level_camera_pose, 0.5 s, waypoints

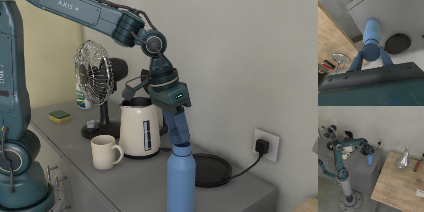R 47 294 641, 27 96 2, -43 10 90, 46. Camera 536, 0 33 94, 100 0 0
R512573410527596502457510590046

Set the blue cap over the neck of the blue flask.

R512576411527596502457510590036
